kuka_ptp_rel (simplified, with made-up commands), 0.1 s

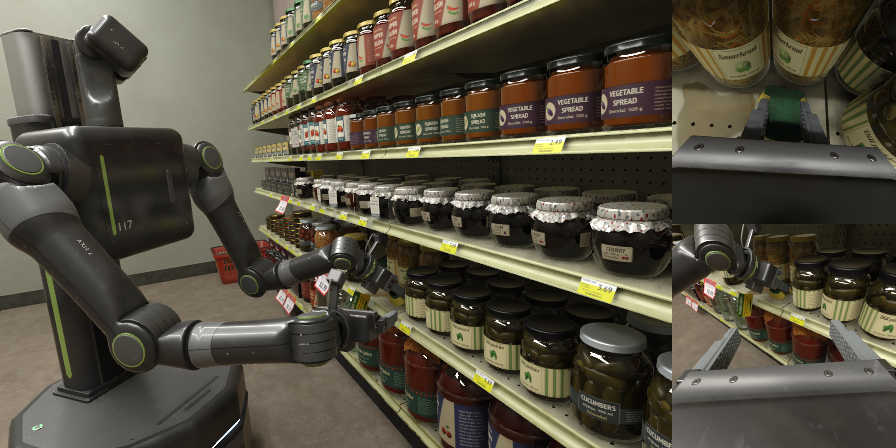R joints 35 -5 61 75 -79 97, 591 72 91, 3 98 -21, 100 -3 0, 110. L joints 16 9 95 -27 -77 -132, 589 376 25, 53 54 -65, 71 -71 0, 36. Torso joints 290. Camera 869 -651 411, -40 90 -17, 92 39 -8

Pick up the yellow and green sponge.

L: PTP_REL {A1 -0.11, A2 -0.09, A3 0.06, A4 -0.25, A5 0.17, A6 0.01}
L: GRIP(30.9)
